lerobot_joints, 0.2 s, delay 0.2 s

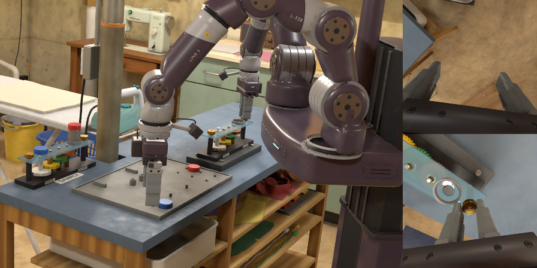R joints 89 46 24 69 0 42 84, 68 -669 125, 0 1 -100, 12 -99 -1, 24. L joints 1 16 42 86 0 36 -1, 443 193 180, 0 0 -100, 0 100 0, 94. Torso joints 821. Base. Camera 551 1513 712, -15 -95 -29, -99 13 8
{"right_j1.pos": 88.9, "right_j2.pos": 46.0, "right_j3.pos": 23.6, "right_j4.pos": 68.7, "right_j5.pos": -0.4, "right_j6.pos": 42.3, "right_j7.pos": 84.2, "right_grip.pos": 26, "left_j1.pos": 0.9, "left_j2.pos": 16.1, "left_j3.pos": 41.8, "left_j4.pos": 86.2, "left_j5.pos": 0.1, "left_j6.pos": 36.0, "left_j7.pos": -0.9, "left_grip.pos": 100, "t1.pos": 821.4, "forward.pos": 0.0, "left.pos": 0.0, "turn_left.pos": 0.0}

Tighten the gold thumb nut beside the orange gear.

{"right_j1.pos": 88.8, "right_j2.pos": 46.1, "right_j3.pos": 23.5, "right_j4.pos": 68.5, "right_j5.pos": -0.6, "right_j6.pos": 42.5, "right_j7.pos": 84.8, "right_grip.pos": 37, "left_j1.pos": 0.8, "left_j2.pos": 16.1, "left_j3.pos": 41.8, "left_j4.pos": 86.1, "left_j5.pos": 0.1, "left_j6.pos": 36.0, "left_j7.pos": -0.9, "left_grip.pos": 100, "t1.pos": 821.4, "forward.pos": -0.1, "left.pos": 0.2, "turn_left.pos": 0.0}
